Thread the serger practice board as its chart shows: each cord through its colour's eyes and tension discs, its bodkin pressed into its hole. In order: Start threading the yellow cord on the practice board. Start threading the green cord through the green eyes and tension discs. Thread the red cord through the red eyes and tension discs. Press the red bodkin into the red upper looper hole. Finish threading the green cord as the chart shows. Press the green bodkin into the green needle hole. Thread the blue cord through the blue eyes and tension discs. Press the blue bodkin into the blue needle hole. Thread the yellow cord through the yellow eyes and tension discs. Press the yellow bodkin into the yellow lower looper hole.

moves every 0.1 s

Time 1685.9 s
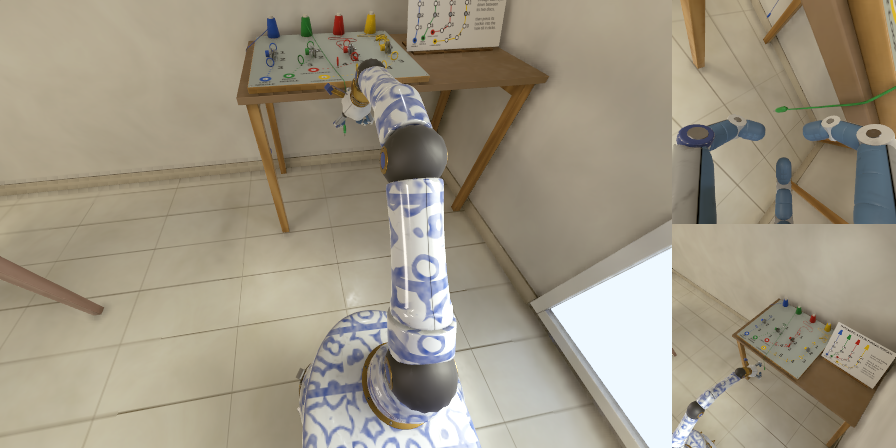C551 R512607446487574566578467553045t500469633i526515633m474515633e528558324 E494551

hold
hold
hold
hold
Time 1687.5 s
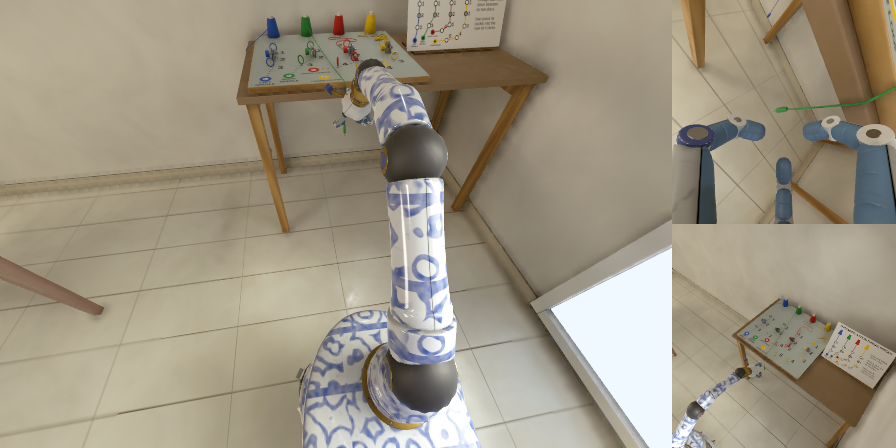C551 R512607446487574566578467553045t500469633i526515633m474515633e528558324 E494551

R500502500502495495500t500503500i495497500m505498500
R501504500504489490500t500509500i491495500m509495500
R501505499504487489500t500506500i495497500m505497500
R501504499505487489500t500505500i495497500m505497500
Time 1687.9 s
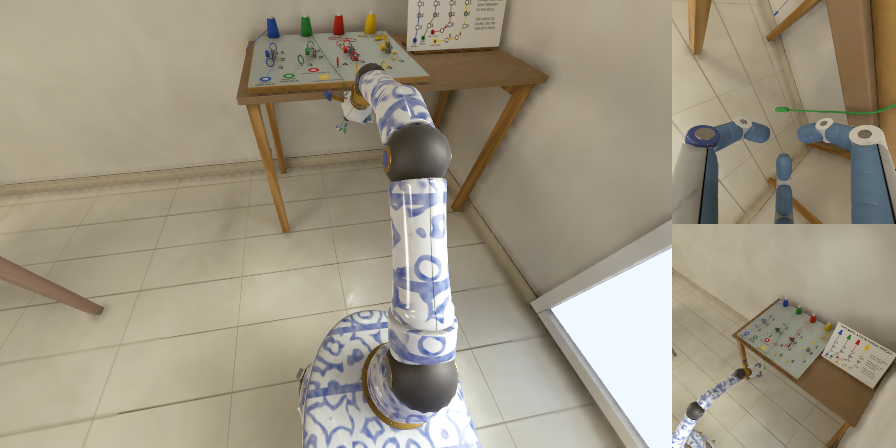C551 R513608446486573567566456561032t500476633i520512633m480512633e529558323 E494551

R501505499505488488500t500503500i497498500m503498500
R500505499505488488500
R500505500505488488500t500499499i499499499m501499499
R501505500505488488500t500500499i497498498m503498498
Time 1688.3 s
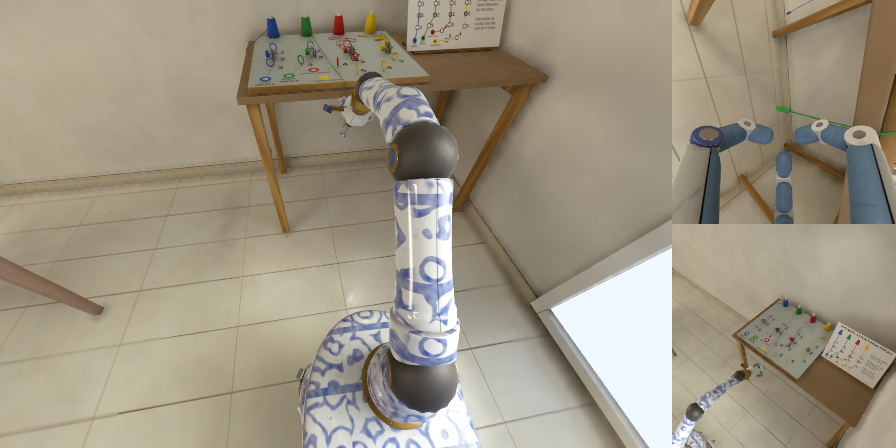C551 R513611446486570570544441568026t500478633i518510633m482510633e531556322 E494551

R501506500504488488500t500501500i499500500m501500500
R500506500504488488500t500501500i498499499m502499499
R501507501505488488500t500501500
R500506501505488488500t500501500i501500500m499501500
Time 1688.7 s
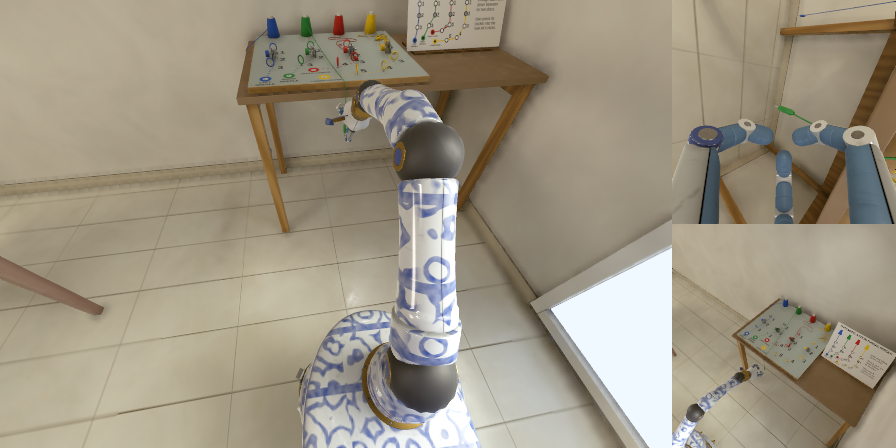C551 R513613446486568572519430569023t500479632i516509632m484509632e533556322 E494551

R500507501505489488500
R500507502505489488500
R500509504504490489500m499500501
R499509506504491491500
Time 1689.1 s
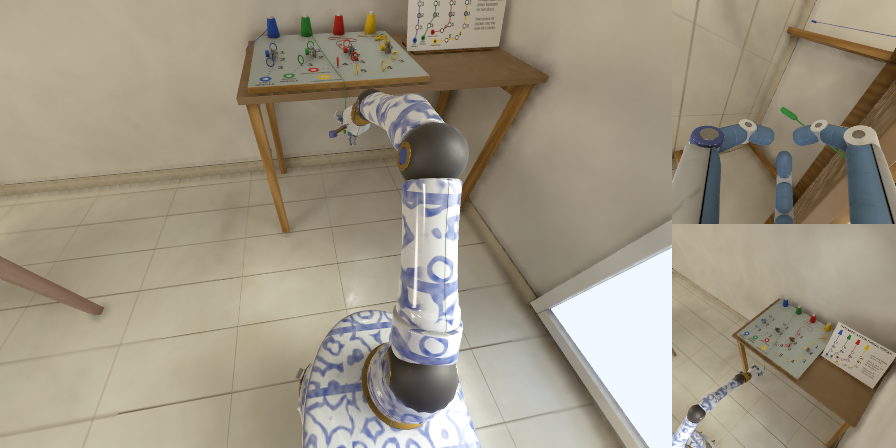C551 R513617447486565574495425565024t500480632i517510632m483510632e535557323 E494551

R500506505503495495500
hold
R500500500500500500500
hold
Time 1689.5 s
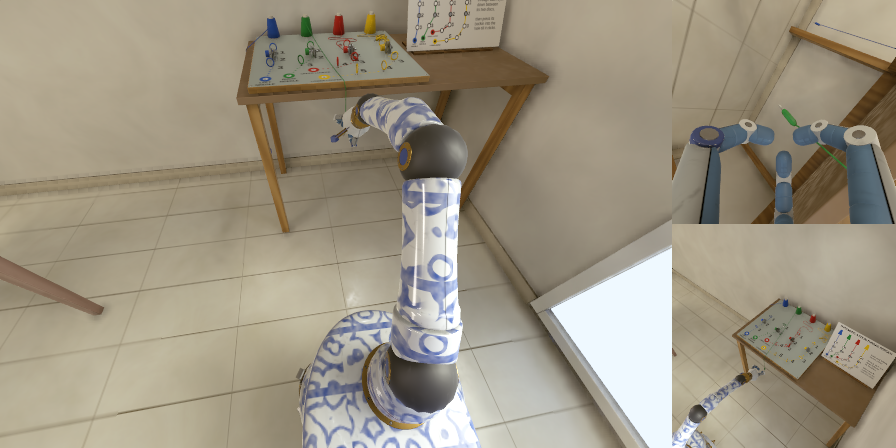C551 R513618448485564575488423563024t500480632i517510632m482510633e535558324 E494551

hold
hold
hold
hold
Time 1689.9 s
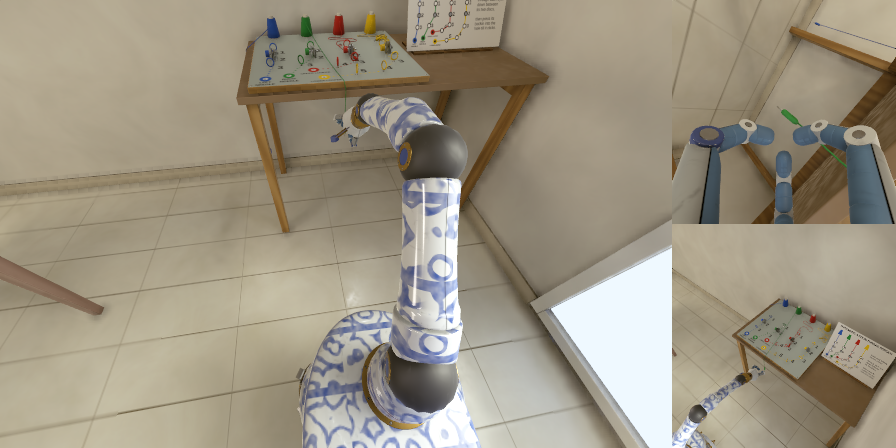C551 R513618448485564575488423563024t500480632i517510632m482510633e535558324 E494551

hold
hold
hold
hold
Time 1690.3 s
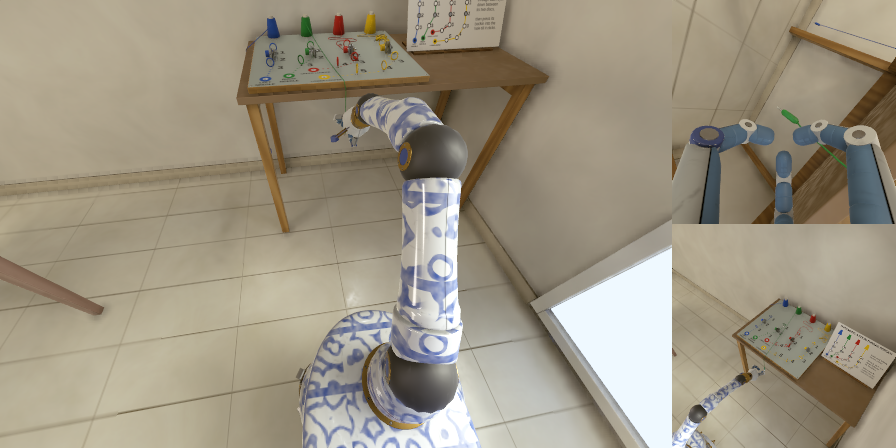C551 R513618448485564575488423563024t500480632i517510632m482510633e535558324 E494551

hold
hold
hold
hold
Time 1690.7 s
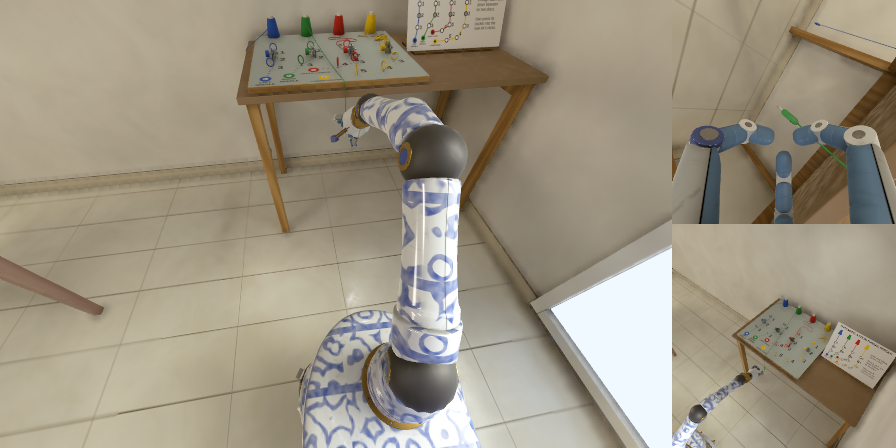C551 R513618448485564575488423563024t500480632i517510632m482510633e535558324 E494551

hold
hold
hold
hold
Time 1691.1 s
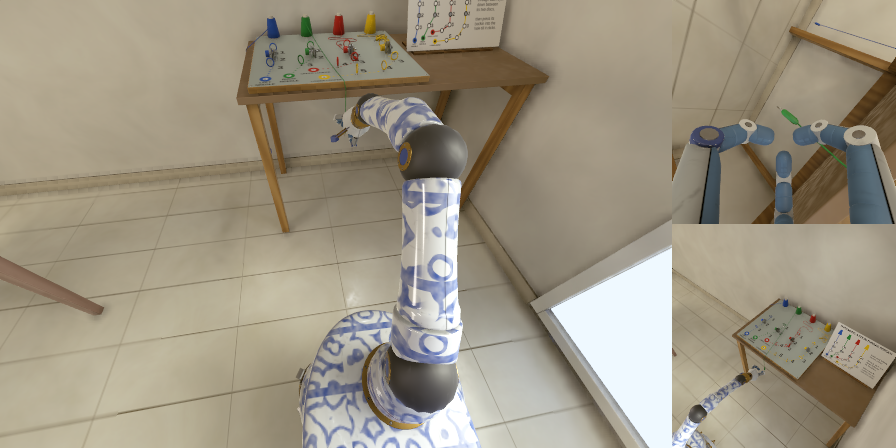C551 R513618448485564575488423563024t500480632i517510632m482510633e535558324 E494551

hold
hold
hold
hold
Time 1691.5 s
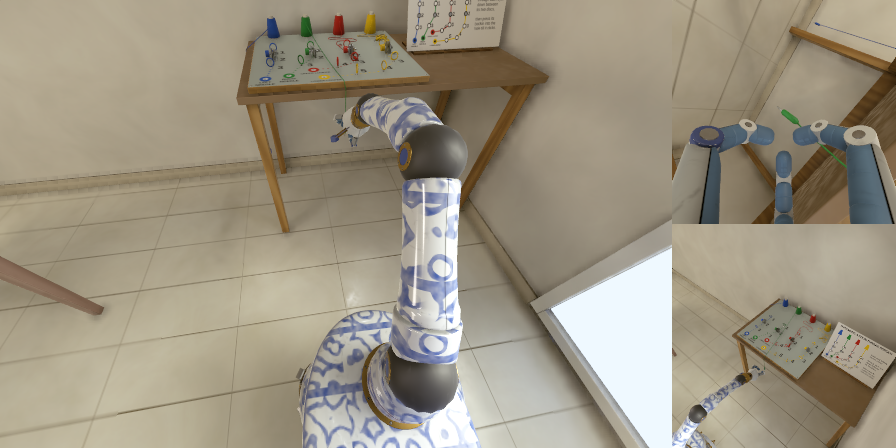C551 R513618448485564575488423563024t500480632i517510632m482510633e535558324 E494551

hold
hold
R496504499
R492508499
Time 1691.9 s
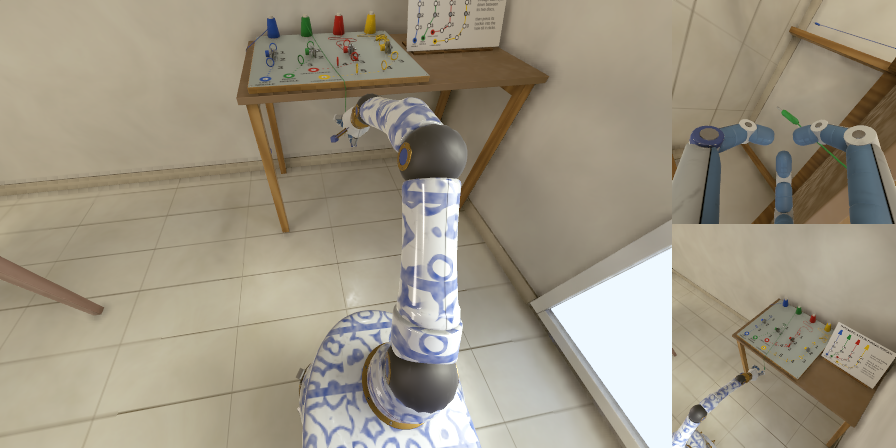C551 R512619448485564575488423563024t500480632i517510632m482510633e535558324 E494551

R491511500
R490511500
R490511500
R490510499
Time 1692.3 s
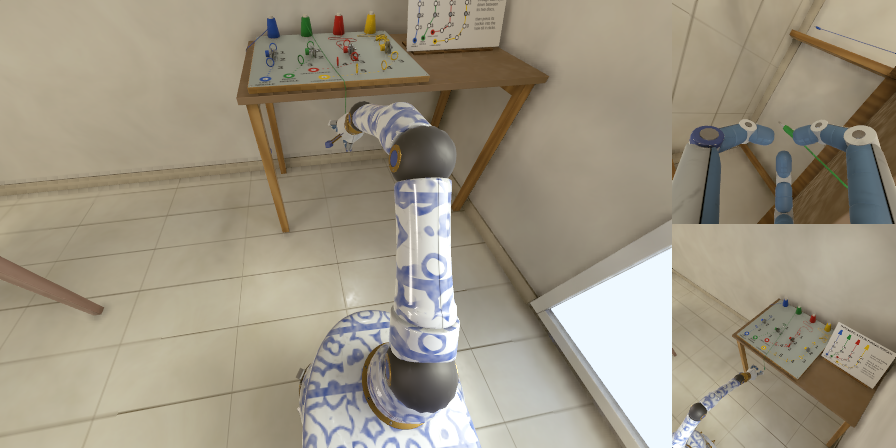C551 R508624448485564575488423563024t500480632i517510632m482510633e532560325 E494551

R491510499
R492509499
R495505500
hold
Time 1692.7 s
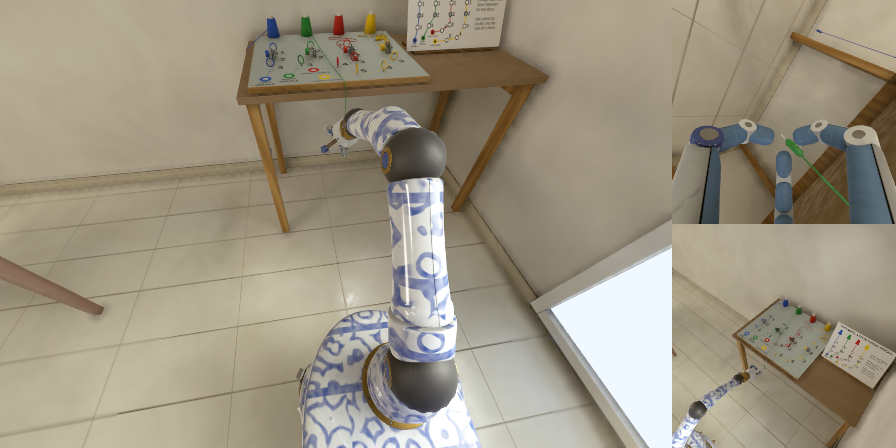C551 R505627448485564575488423563024t500480632i517510632m482510633e529561326 E494551

R500500500
hold
hold
hold
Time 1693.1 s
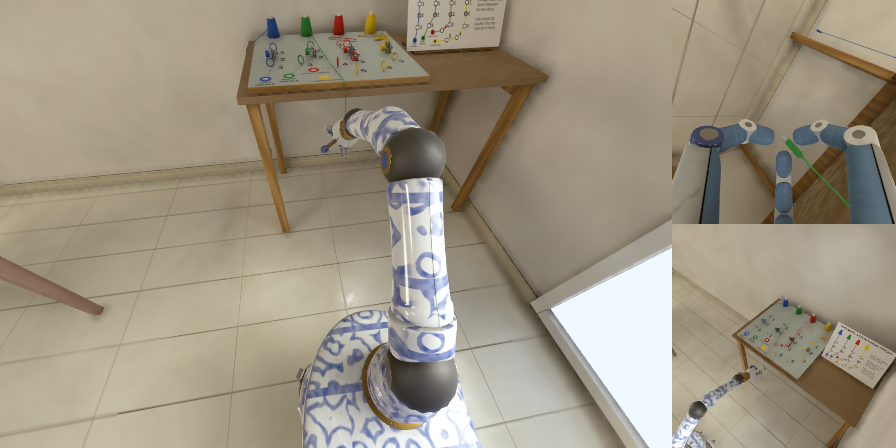C551 R505628448485564575488423563024t500480632i517510632m482510633e529561326 E494551

hold
hold
hold
hold
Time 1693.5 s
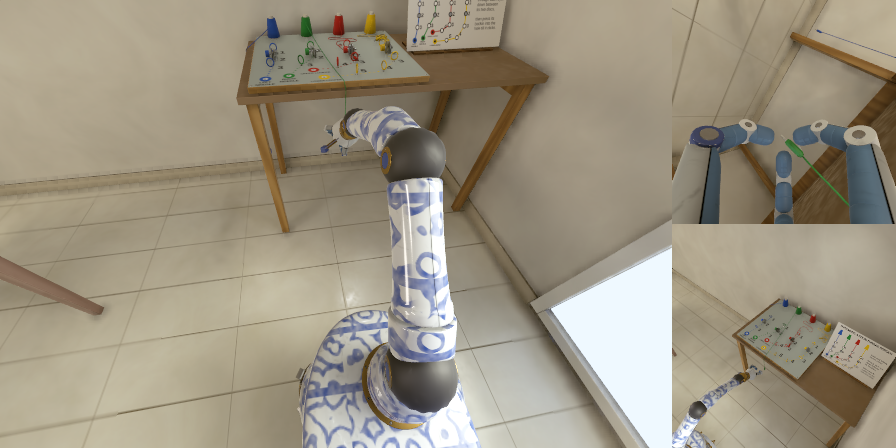C551 R505628448485564575488423563024t500480632i517510632m482510633e529561326 E494551

hold
hold
hold
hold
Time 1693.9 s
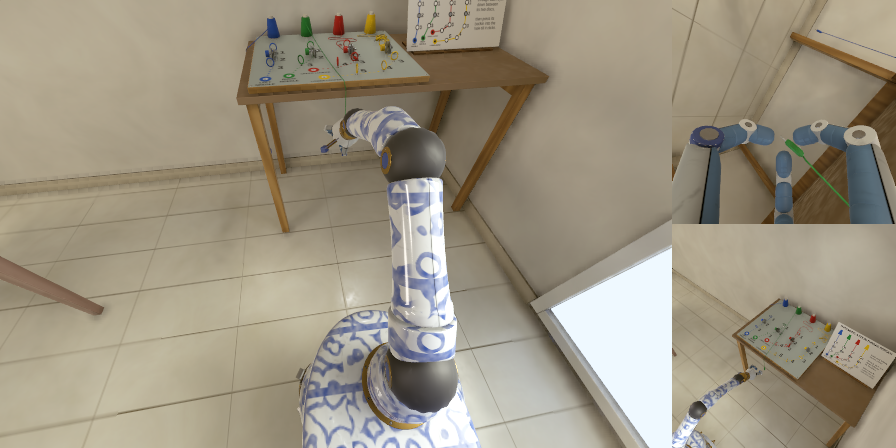C551 R505628448485564575488423563024t500480632i517510632m482510633e529561326 E494551

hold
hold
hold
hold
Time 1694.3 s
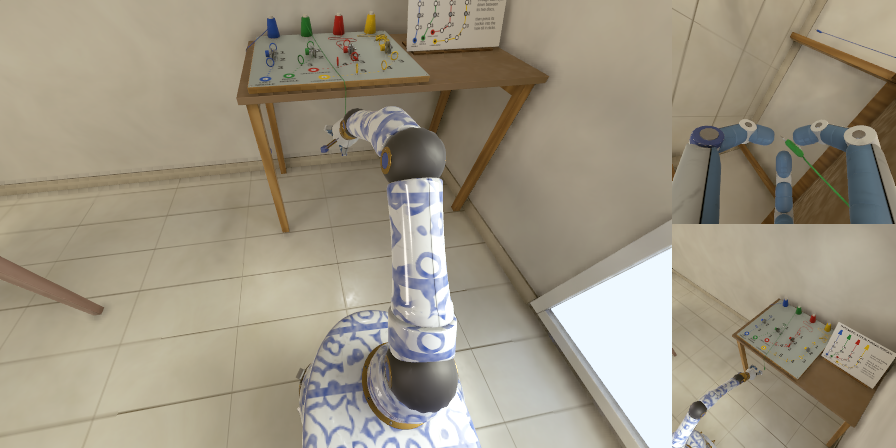C551 R505628448485564575488423563024t500480632i517510632m482510633e529561326 E494551

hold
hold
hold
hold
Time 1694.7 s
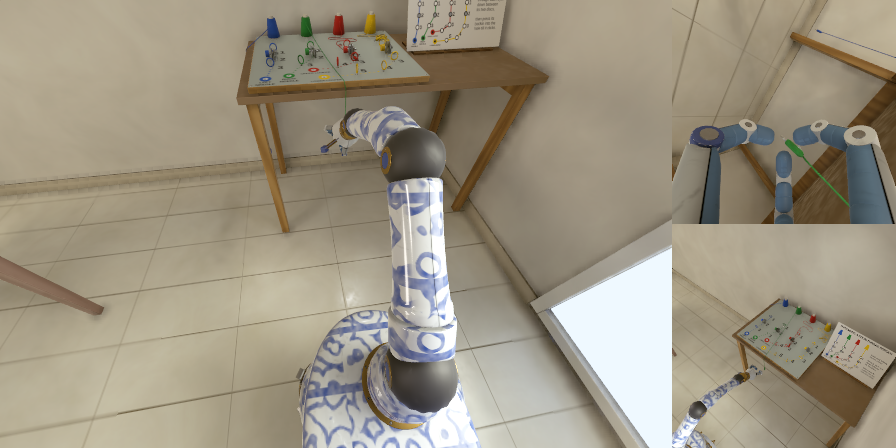C551 R505628448485564575488423563024t500480632i517510632m482510633e529561326 E494551

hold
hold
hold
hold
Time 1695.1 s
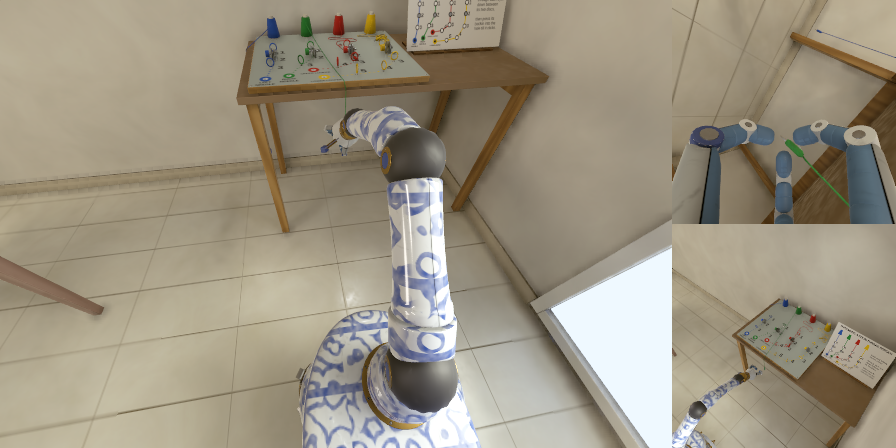C551 R505628448485564575488423563024t500480632i517510632m482510633e529561326 E494551

R503501501
R506502503
R507502507
R507501509
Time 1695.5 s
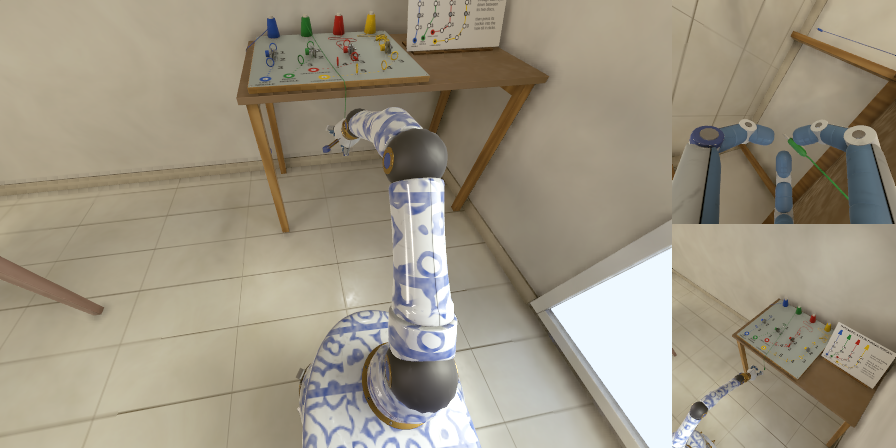C551 R507628450485564575488424563024t500480632i517510632m482510633e531562327 E494551

R507502510
R505502511
R505501512
R504501512
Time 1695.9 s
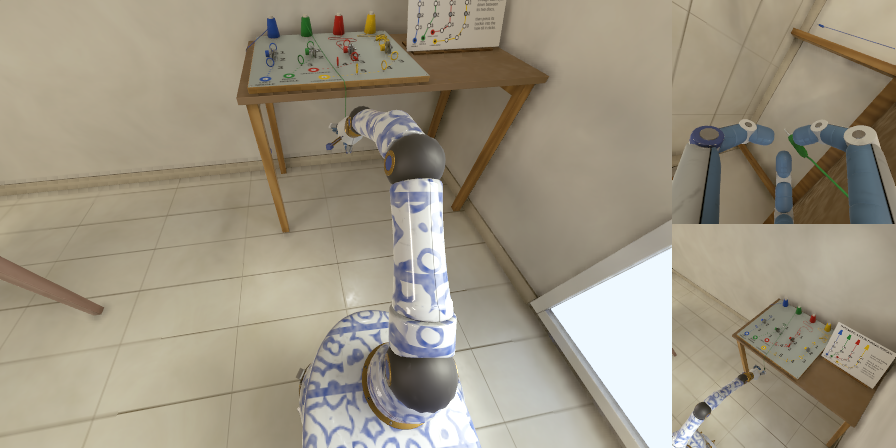C551 R509629455485565575488424563024t500480632i517510632m482510633e532566331 E494551

R503501511
R501501511
R501500510
R500500509
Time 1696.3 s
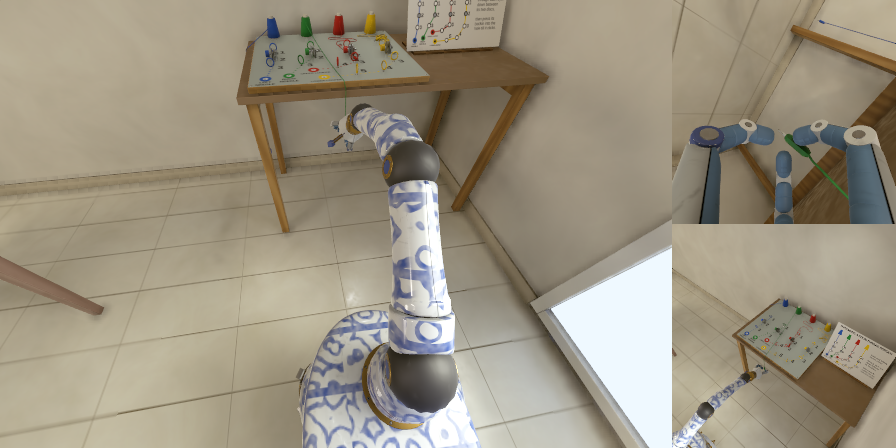C551 R510630459485565575488424563024t500480632i517510632m482510633e532571334 E494551

R500500507
R499500506
hold
hold
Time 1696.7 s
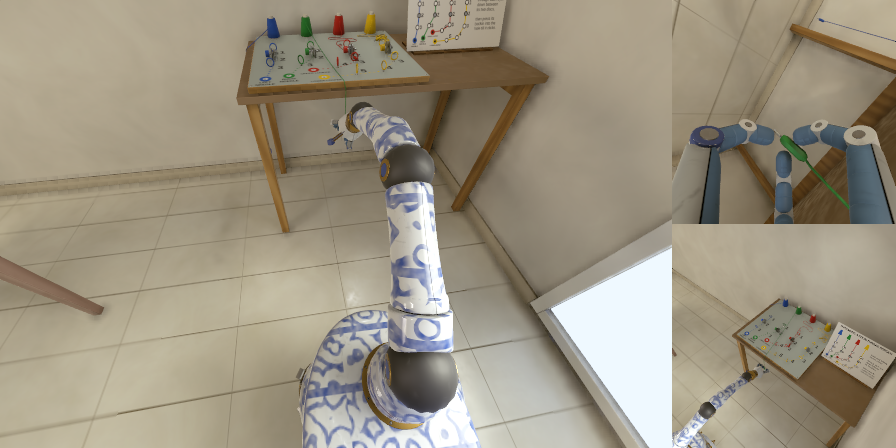C551 R510630462485565575488424563024t500480632i517510632m482510633e532575336 E494551

hold
hold
hold
hold
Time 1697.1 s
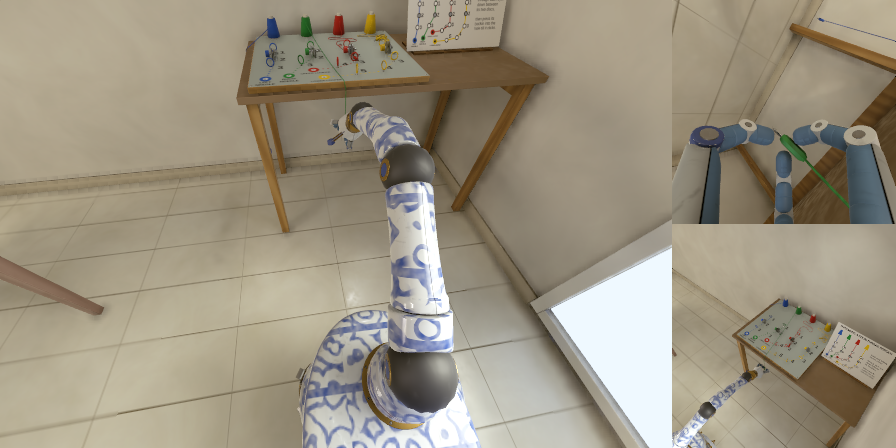C551 R510630462485564575488423563024t500480632i517510632m482510633e532574336 E494551

hold
hold
hold
hold
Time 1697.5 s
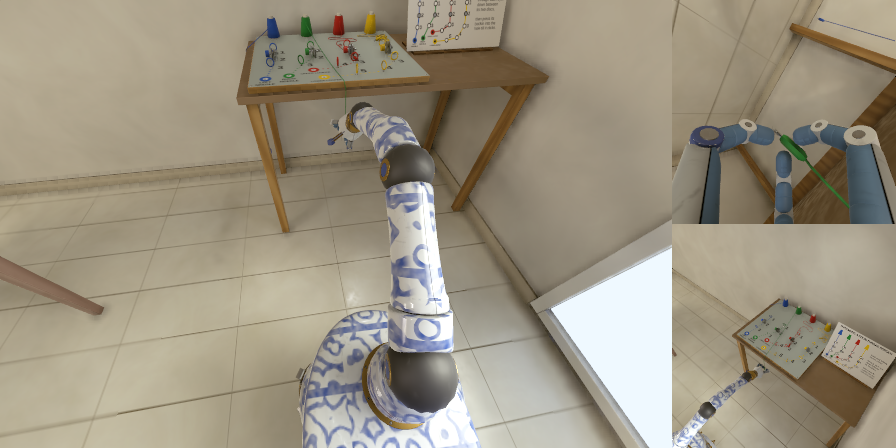C551 R510630462485564575488423563024t500480632i517510632m482510633e532574336 E494551

hold
hold
hold
hold
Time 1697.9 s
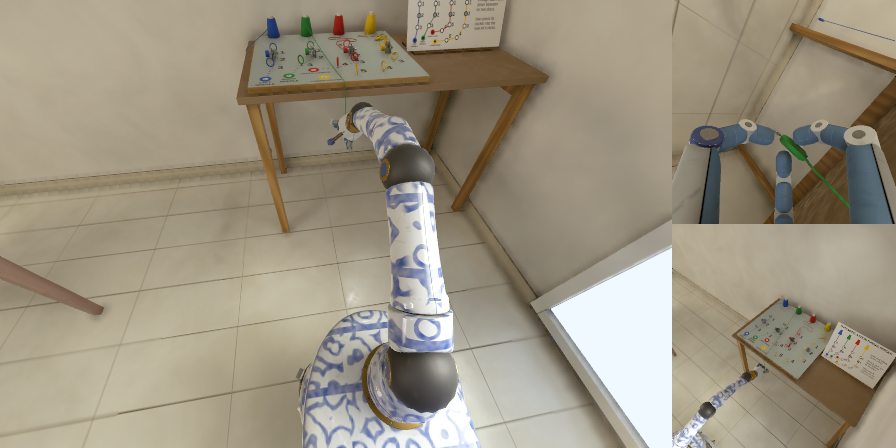C551 R510630462485564575488423563024t500480632i517510632m482510633e532574336 E494551

hold
hold
hold
R499499501
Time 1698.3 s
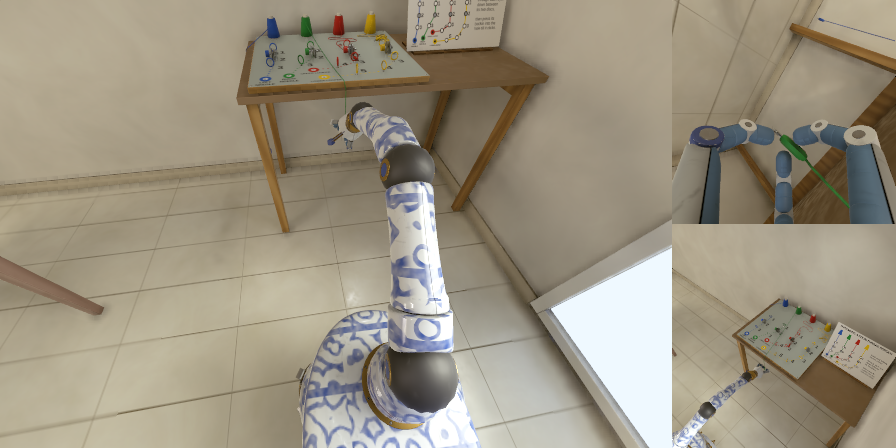C551 R510630462485564575488423563024t500480632i517510632m482510633e532574336 E494551

hold
hold
hold
Rt500505501i496498501m505498500
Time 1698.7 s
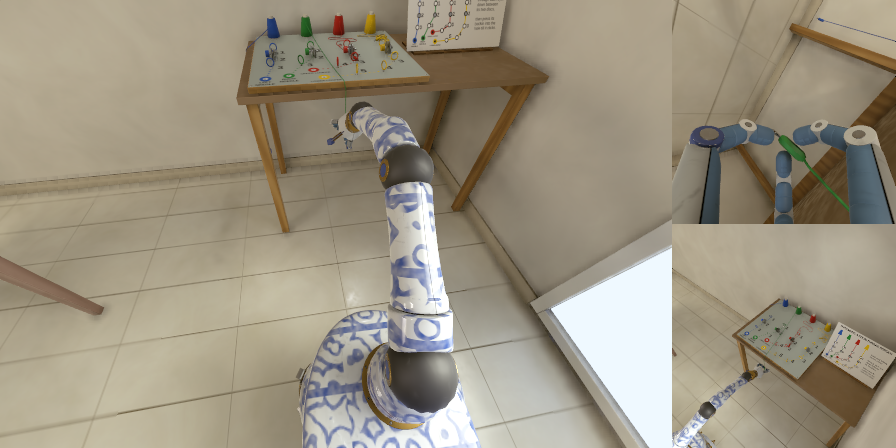C551 R509630462485564575488423563024t500480632i517510632m482510633e532575336 E494551

hold
Rt500505500i496498500m505497500
Rt500505500i495498500m504497500
Rt500501498i497499498m502498498
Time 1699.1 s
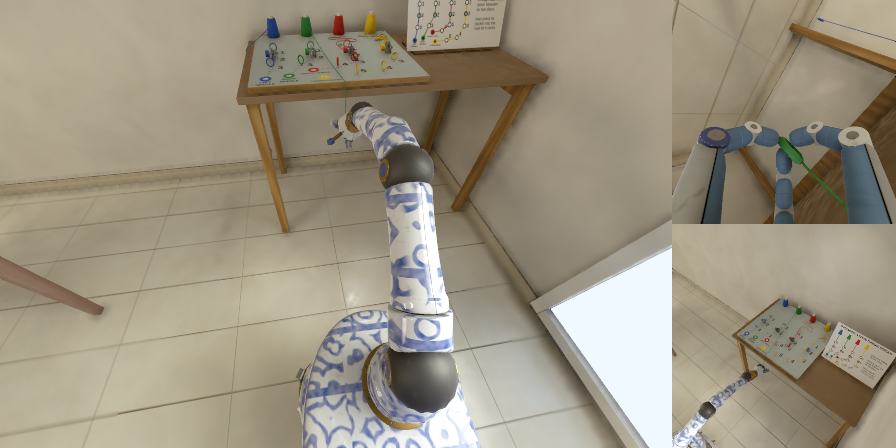C551 R509630462485564575488423563013t500486633i513507633m488507633e532575336 E494551

Rt500501498i497498498m502499498
Rt500501499i497498498m503499498
hold
hold
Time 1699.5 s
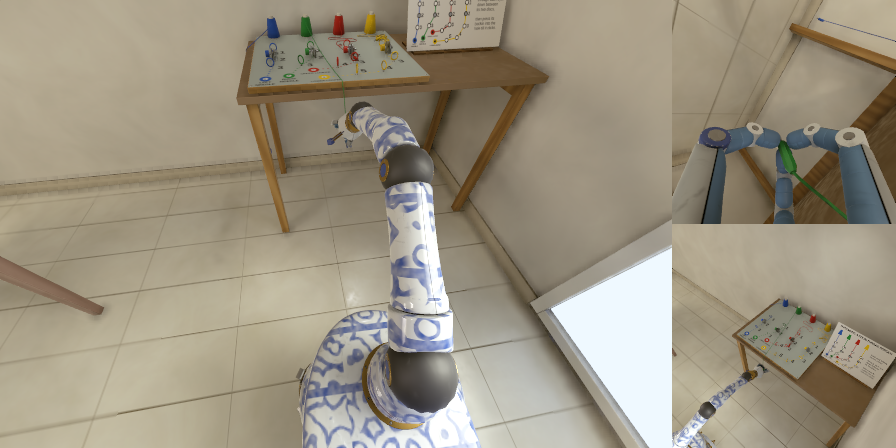C551 R509630462485564575488423563009t500487632i510506631m490506631e532575336 E494551

hold
Rm501499500
hold
hold
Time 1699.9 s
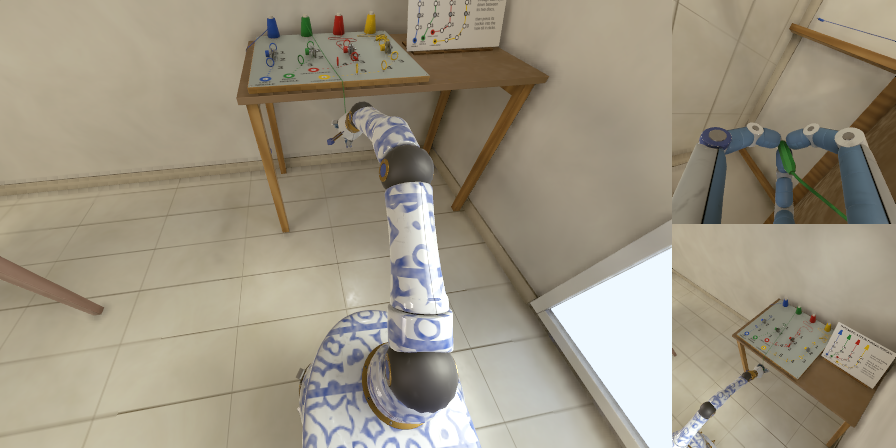C551 R509630462485564575488423563009t500487632i510506631m490506632e532575336 E494551

hold
Rt500502499
R500499498499500499500i499500500
R501498493498500499500
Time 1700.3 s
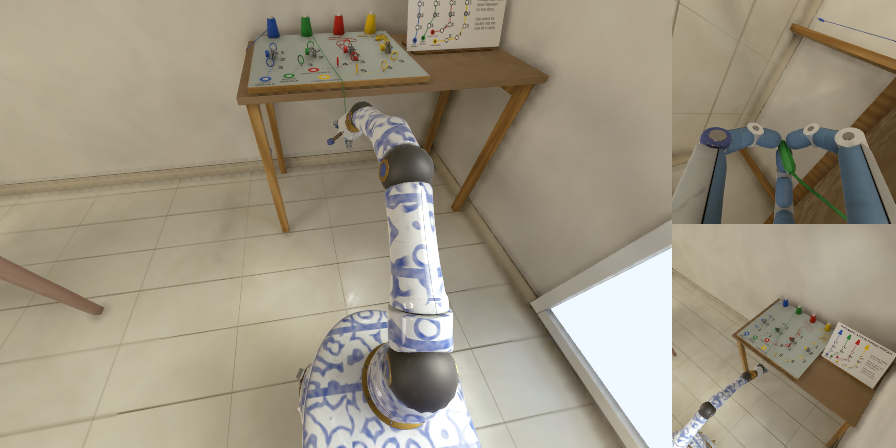C551 R510630462486565575488424564008t500487632i510506632m490506632e532574336 E494551

R501495489496500499500
R502494485494500499500
R501493483493500499500
R502493482493500499500
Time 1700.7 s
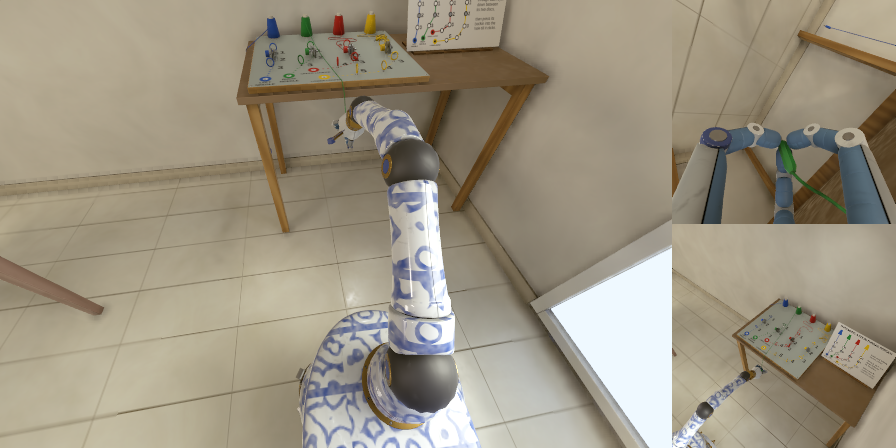C551 R510627455487570570487429569008t500487632i510506632m490506632e532569333 E494551

R502493482493500499500
R502494484494500499500
R501495489495500499500
R500497494
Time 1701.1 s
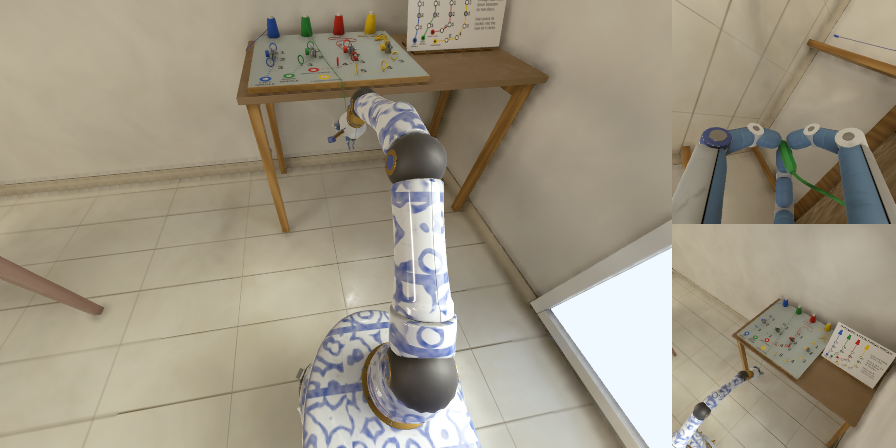C551 R511625449488576564486435575008t500487632i510506632m490506632e532565330 E494551

R500499498
hold
hold
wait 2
R500498500
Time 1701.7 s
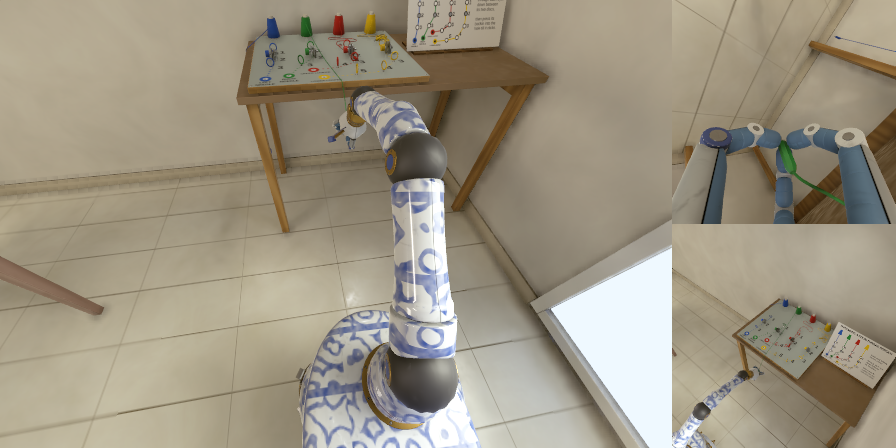C551 R511625448488577563486436575008t500487632i510506632m490506632e532565330 E494551

R500494500e501496500
R500490500e501491500
R500488500e500487500
R500486500e500485500
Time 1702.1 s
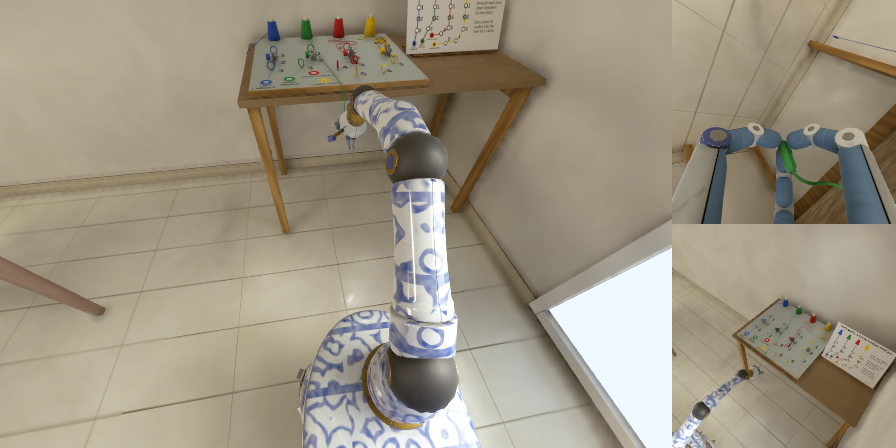C551 R511624448488577563486436575008t500487632i510506632m490506632e532565330 E494551

R500482500e500482500
R500478500e500480500
R500476500e500479500
R500475500e500479500
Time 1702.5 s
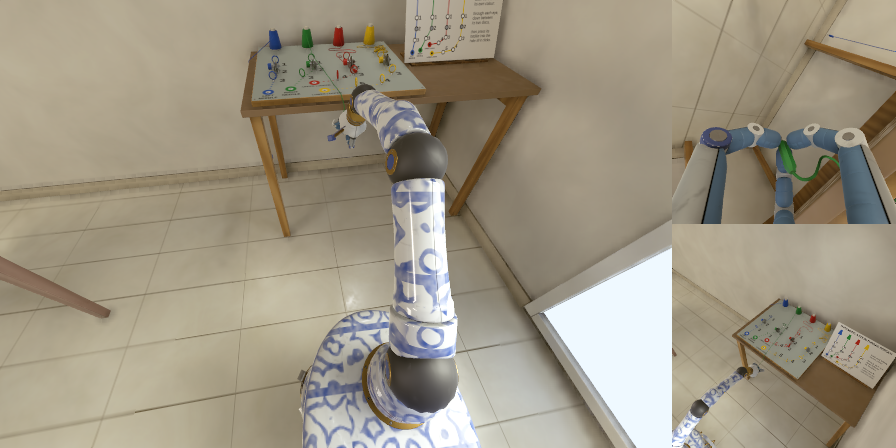C551 R511624448488577563486436576008t500487632i510506632m490506632e532565329 E494551

R500476500e500479500
R500478500e500479500
R500479500e500479500
R500480500i500498500e500479500
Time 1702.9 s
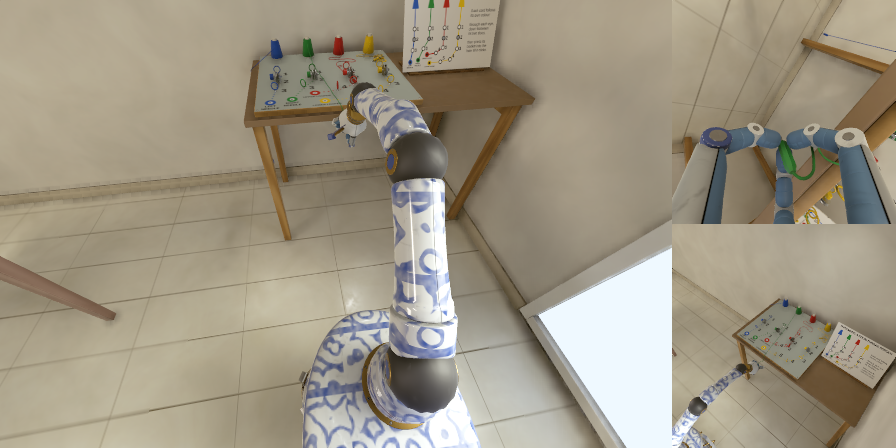C551 R511623448488577563486436576008t500487632i510506632m490506632e532565329 E494551

R500480500e500479500
R500479500e500479500
R500478500e500479500
R500478500e500479500
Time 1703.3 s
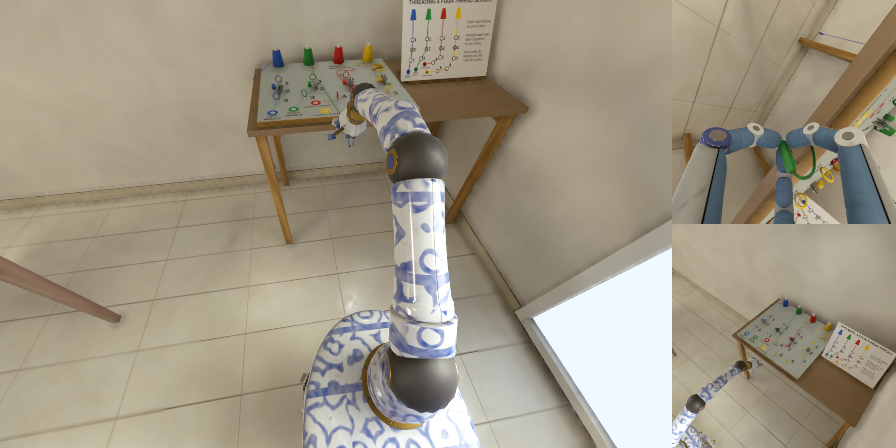C551 R511623448488577563486436575008t500487632i511505632m490506632e532565329 E494551

R500479500e500479500
R500479500e500479500
R500479500t500501499i498500499e500479500
R500478500e500479500
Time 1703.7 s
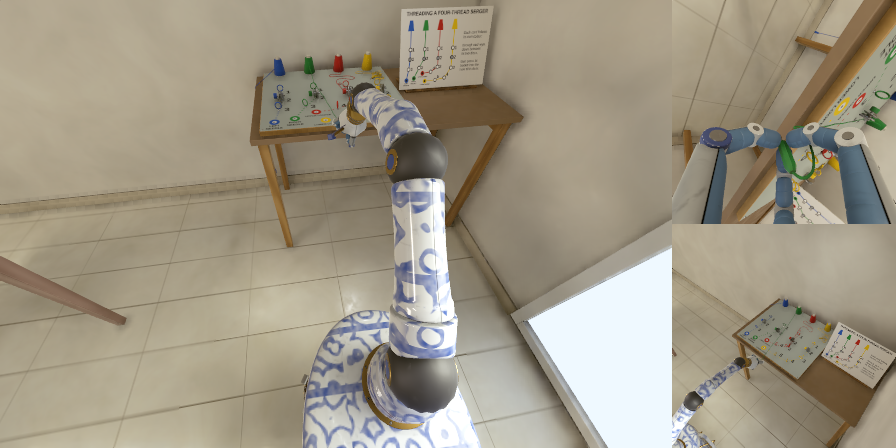C551 R511623448488577563486436575008t500487632i511505632m490506632e532565329 E494551

R500479500e500479500
R500480499e500479500
R500481499e500480500
R500480500e500481500
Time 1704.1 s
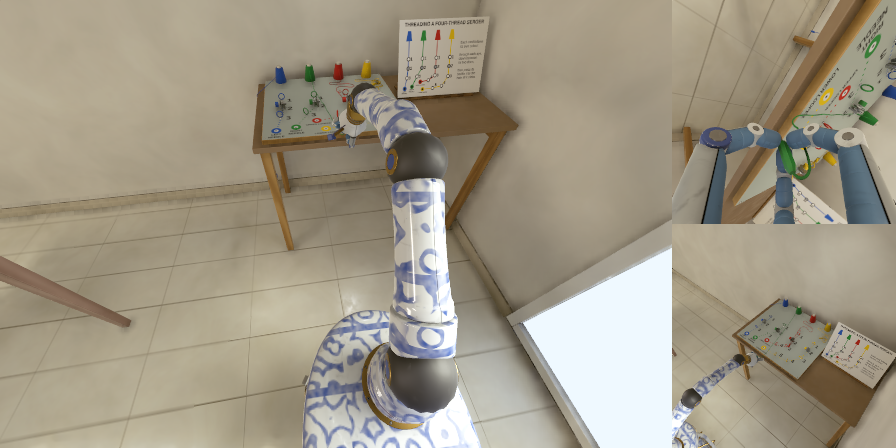C551 R511623448488577563486436576008t500487632i510506632m490506632e532565329 E494551

R500480500e500481500
R500480500e500481500
R500480500e500481500
R500481500e500481500
